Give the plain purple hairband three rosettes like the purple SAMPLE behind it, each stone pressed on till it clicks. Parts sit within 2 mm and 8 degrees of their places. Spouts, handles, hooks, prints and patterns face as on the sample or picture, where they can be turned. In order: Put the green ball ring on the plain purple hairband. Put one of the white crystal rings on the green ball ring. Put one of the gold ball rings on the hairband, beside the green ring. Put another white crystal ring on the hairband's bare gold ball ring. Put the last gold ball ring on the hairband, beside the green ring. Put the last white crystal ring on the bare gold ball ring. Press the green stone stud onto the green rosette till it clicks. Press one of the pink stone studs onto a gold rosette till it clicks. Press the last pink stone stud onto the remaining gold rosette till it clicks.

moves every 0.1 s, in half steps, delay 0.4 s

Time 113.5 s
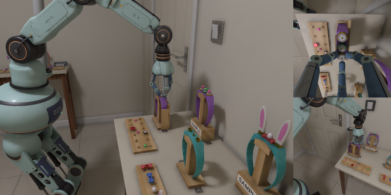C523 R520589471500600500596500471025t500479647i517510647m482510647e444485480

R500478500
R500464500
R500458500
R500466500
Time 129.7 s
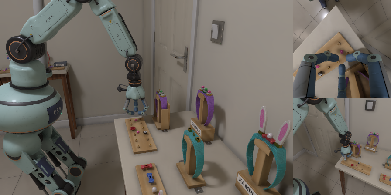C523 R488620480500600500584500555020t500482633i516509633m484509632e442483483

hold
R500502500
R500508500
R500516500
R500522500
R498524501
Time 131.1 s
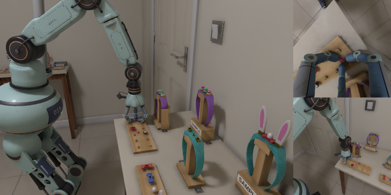C523 R488629480500600500584500555020t500482633i516509633m484509632e447489482

Rt500505500i495497500m504498500
Rt500505500i495497500m505497500
Rt500505500i495497500m505497500
Rt500505500i495497500m505497500
Rt500501498i496498497m503498497
Rt500502497i494497495m505497495
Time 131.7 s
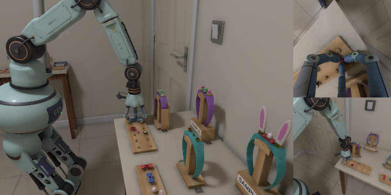C523 R487629480500600500584500555011t500487633i512506633m488507633e447489482

Rt500502496i495497494
Rt500503497
R502496499t500504497i494497495
R502488499
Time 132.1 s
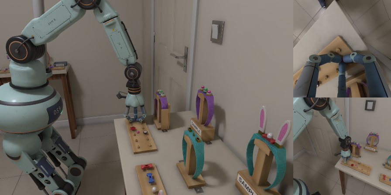C523 R487628480500600500584500555006t500489634i510505635m490506634e447489482

R504472499t500505497i493497495m506497496
R506452498t500506496i492496494m507496495
R512440497500508500500
R517438496500522500500t500507496i491495494m508496494
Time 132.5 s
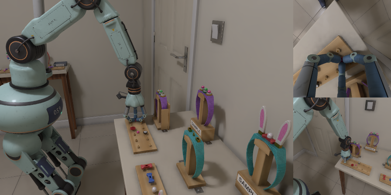C523 R488628480500600500584500555007t500488632i510505633m490505632e447489482

R521440496500530500500
R523442495500532500500
R526442492500532500500
R528444491500532500500
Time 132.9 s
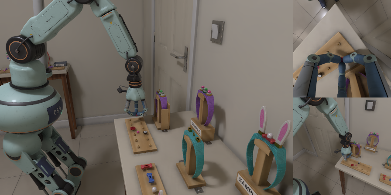C523 R489619480500600500585500552007t500488632i510505633m490505632e442483482

R531444492500534500500
R533446492501534502500
R537448490501534502500
R540452488500532500500
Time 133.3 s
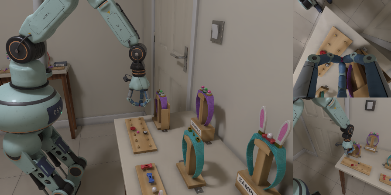C523 R494606478500600500595500531006t500489633i510505633m490506632e437477482

R544454487500532500500
R549458487500534500500
R551468486500532500500
R552476485500530500500
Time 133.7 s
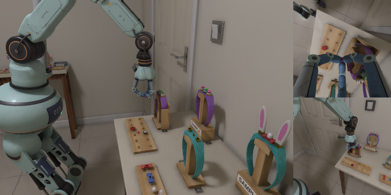C523 R501594476500600500600500506006t500489633i510505633m490506632e435475482

R547484488500522500500i491494493m507494494
R535496491
R518504495
R508508497501500497500
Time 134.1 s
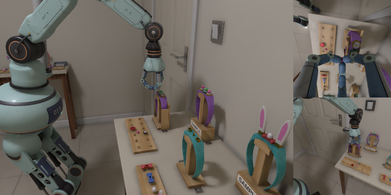C523 R512585473499600500598501481006t500489633i510505633m490506632e438478481

R502508499
R500508500
R498506501
R498504501
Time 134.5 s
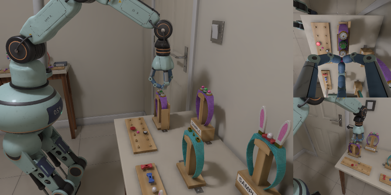C523 R519583471499600500596501472007t500489633i510505633m489505632e442483480

hold
hold
hold
Rt500507495i491495493m509497494
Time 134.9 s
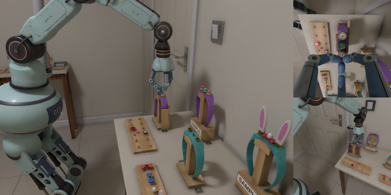C523 R520585471500600500596500471007t500489633i510505633m489505632e442483480

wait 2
R502502499
R503506501
R503510501m507494494
R503510501
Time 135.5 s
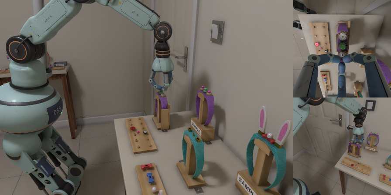C523 R519585471500600500596500471006t500489633i510505633m490506632e442483480

R502510499
R500510500
R500510500
R500508500
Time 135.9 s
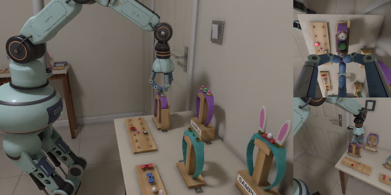C523 R520586471500600500596500471006t500489633i510505633m490506633e443484480

R500506500
R500506500
R500508500
R500508500
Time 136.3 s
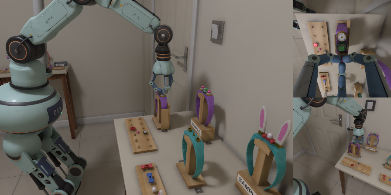C523 R520588471500600500596500471006t500489633i510505633m490506633e444485480

R500500500
hold
hold
hold
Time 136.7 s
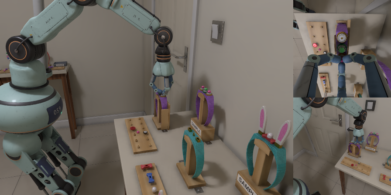C523 R520590471500600500596500471007t500489633i510505633m489505633e444486480

hold
hold
Rt500507495m509495494
R500504500t500512490i484491486m516491487
R500508500t500518485i477487477m523487478
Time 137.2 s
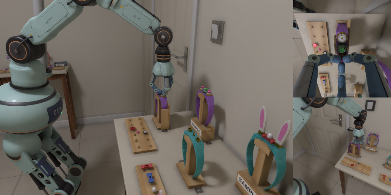C523 R520590471500600500596500471007t500489633i510505633m489505632e444486480

R498512501t500518484i477487476m523487477
R498516501
R500520500
R500522500t500518485
R500526500
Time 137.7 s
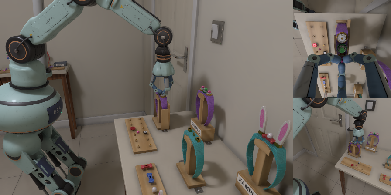C523 R520590471500600500596500471007t500489632i510505633m489505632e444486480

R500530500
R503502501
hold
hold
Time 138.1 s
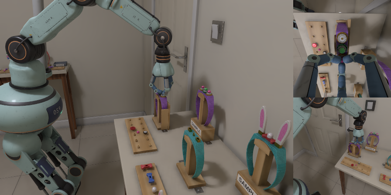C523 R520590471501600500596499472007t500489632i510505632m489506632e444486480

hold
hold
hold
R498502501t500514489i481490483m519490483
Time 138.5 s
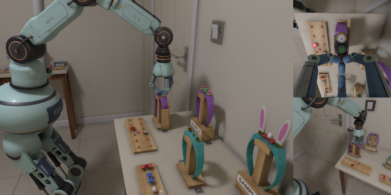C523 R520590471500600500596500471007t500489632i510505632m489505632e444486480

Rt500505497i493496495m507496495
R498500501t500499500i501500500m499500500
R498498501t500497500i503502500m497502500
R500490500t500494500i505503500m495503500
R499480498t500494500i506504500
R486470490
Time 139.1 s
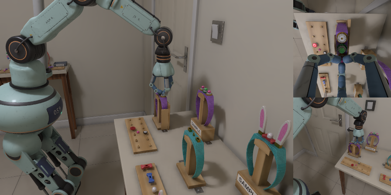C523 R520590471500600500596500471007t500489632i510505632m489505632e444486480

R468470480500498500500t500498500
R449494467500490500500m500501500
R438526457498480501500
R435550456498474501500
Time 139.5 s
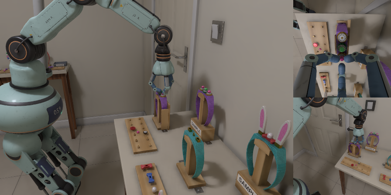C523 R520588471500600500596500472016t500484632i513507632m485508632e443485480

R440562460500474500500
R444570463500474500500
R449574467498474501500
R458578473498474501500
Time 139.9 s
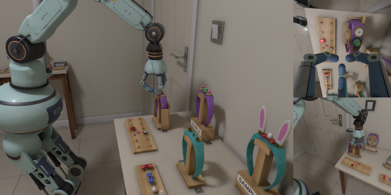C523 R510587464500600500598500479020t500482632i516509632m485509632e437478477

R466582477498476501500
R477574484500480500500
R487562492500484500500
R495544496
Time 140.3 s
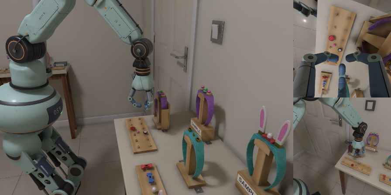C523 R497602456500600500600500499020t500482632i516509632m485509632e437478472

R499528498
R500512500
hold
R500500500500498500500
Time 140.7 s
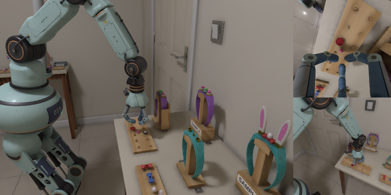C523 R492618453500600500599500515020t500482632i516509632m485509632e442486469

R500500500
R500500500500500500500
hold
hold
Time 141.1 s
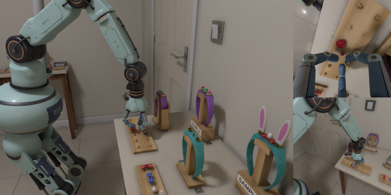C523 R492622453500600500599500516020t500482632i516509632m485509632e444488468

R500504500
R498508501
R498516501
R498522501
R500524500
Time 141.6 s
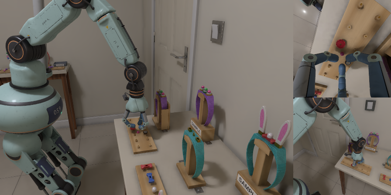C523 R492622453500600500599500516020t500482632i516509632m485509632e444488468

R500524500
R500518500
R500510500
hold
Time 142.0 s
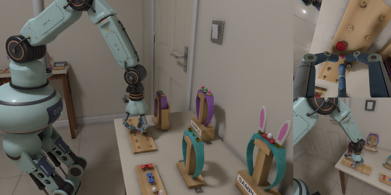C523 R491625453500600500599500516020t500482632i516509632m485509632e445490468

R498502501
hold
hold
Rt500505500i496498500m504498500
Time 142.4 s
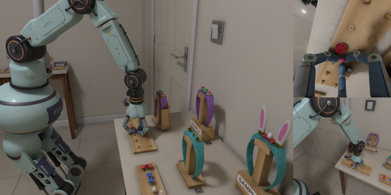C523 R491629453500600500599500516020t500482632i516509632m485509632e447493467

hold
Rm504498500
Rt500504500i496498500m504498500
Ri496498500m504498500
Rt500504500i496498500m504497500
Rt500499500i499500500m500499500
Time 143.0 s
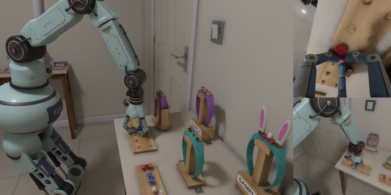C523 R491629453500600500599500516014t500485632i514508632m487508632e447493467

Rt500502498i497498497m503498497
Ri496497496m504498496
Rt500503498i495497497m505498497
R500500500t500504498
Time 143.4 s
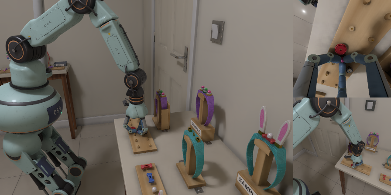C523 R491629453500600500599500516007t500489632i511506633m490506633e447493467

R500490500i495497497m506497497
R503478501t500505497i494497496m507496495
R506458506
R510436512500496500500t500506496i493496495m508495494
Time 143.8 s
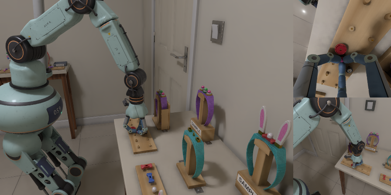C523 R491629453500600500599500516007t500488632i510506632m490506632e447493467

R517422522500484500500i492495494
R524412532500474500500t500507496m509494493
R531410539500468500500
R534414545500466500500
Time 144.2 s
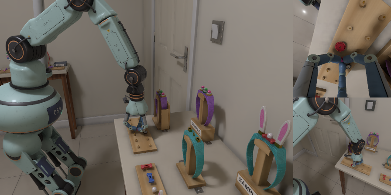C523 R492623453500600500599500516007t500489632i510506632m491506633e445489468

R539422548500466500500
R544428555501468502500
R548436562501468502500
R549448563500468500500
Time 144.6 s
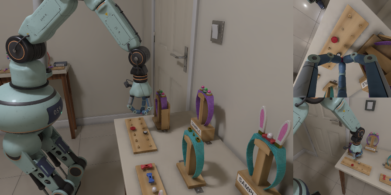C523 R497605460500600500594500533007t500489632i510506632m491506633e438479474

R551462562500472500500
R544478555500478500500
R531492539500488500500
R518498524
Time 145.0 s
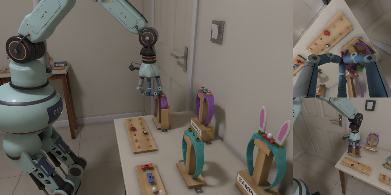C523 R506589472500600500583500555007t500489633i510506632m491506633e436476480

R509506511
R502508503502500499500
R500508500
R499508498
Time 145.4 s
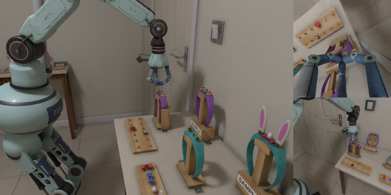C523 R515583483500600499573501568007t500489633i510506632m491506633e439479485

hold
R500502500
hold
hold
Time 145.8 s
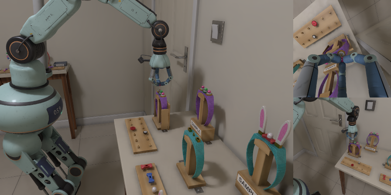C523 R517584485500600500573500568007t500489633i510506632m491506633e440480486

hold
R502502499
R502506499
R501508497
R501508497
R500510500
R500510500t500507494m508493493
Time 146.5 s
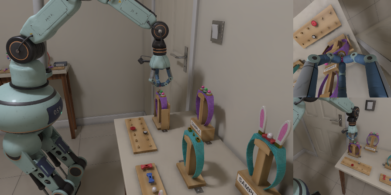C523 R517585485500600500573500568007t500489633i510506632m491506633e441481486

R500508500
R500506500
R500506500
R500508500
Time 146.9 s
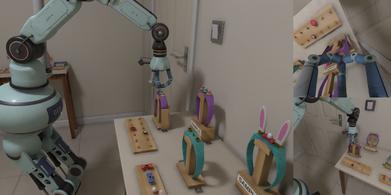C523 R517587484500600500573500568007t500489633i510506632m491506633e441481486

R500508500
R500506500
R500500500
hold
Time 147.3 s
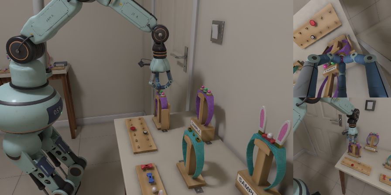C523 R517589484500600500573500568007t500489632i510506632m490506633e442482486

hold
hold
hold
hold
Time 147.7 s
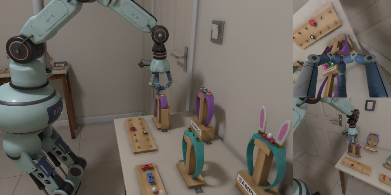C523 R517589484500600500573500568007t500489632i510506632m490506632e442482486

R500502500t500511492i487492490m513490488
R500506500t500517487i480488482m520486480
R500510500t500519484i478487478m522485476
R500514500
R500518500m523485476
R501522497
R501526497t500519485
